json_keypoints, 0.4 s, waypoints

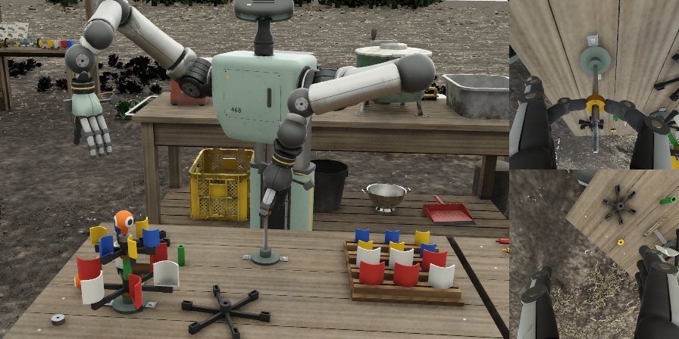R 552 -292 1133, -1 -1 -100, 37 93 -1, 126, tips 0 -75 145, 23 74 147, 0 74 147, -23 74 147. L 424 187 976, 6 -27 -96, 98 18 1, 21, tips 0 22 129, 23 -84 143, 0 -17 130, -23 -84 143. Base. Camera 1668 764 1550, -85 -42 -31, -44 90 1
{"right": {"points": [553.2, -291.8, 1252.9, 525.1, -360.3, 1133.5, 579.6, -224.7, 1132.3], "thumb": [0.0, -75.3, 145.1], "index": [23.0, 73.7, 146.7], "middle": [0.0, 73.7, 146.7], "ring": [-23.0, 73.7, 146.7]}, "left": {"points": [416.8, 219.3, 1091.0, 444.3, 190.7, 975.9, 403.6, 183.2, 975.5], "thumb": [0.0, 22.1, 128.6], "index": [23.0, -84.4, 142.9], "middle": [0.0, -17.0, 129.8], "ring": [-23.0, -83.8, 143.2]}, "base": [0.0, 0.0, 0.000]}

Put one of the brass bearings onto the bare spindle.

{"right": {"points": [553.5, -290.3, 1253.0, 524.8, -359.4, 1134.1, 579.2, -223.9, 1131.9]}, "left": {"points": [411.0, 253.2, 1046.1, 438.2, 189.0, 947.5, 411.5, 184.0, 947.1], "thumb": [0.0, 18.6, 126.6], "index": [23.0, -88.3, 140.5], "middle": [0.0, -10.5, 127.0], "ring": [-23.0, -89.5, 139.3]}}
